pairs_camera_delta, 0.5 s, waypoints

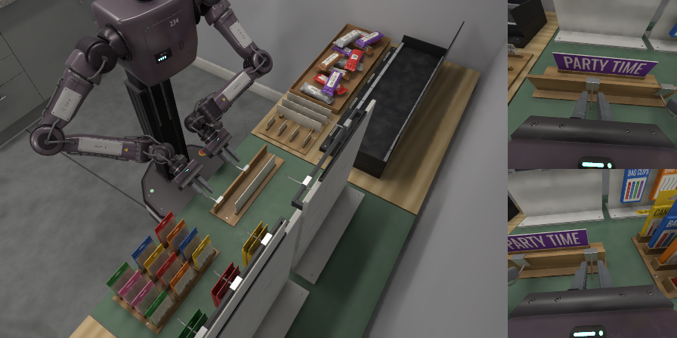R -162 85 1281, 73 67 11, -55 68 -49, 19. L -69 -28 1362, 69 70 20, -55 68 -48, 18. Base. Camera 1153, 0 -59 -81

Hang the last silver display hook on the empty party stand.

R: position x=+20 y=+25 z=+18 | L: position x=+19 y=+27 z=+17 rotation rx=+0.0 ry=+0.0 rz=+0.1
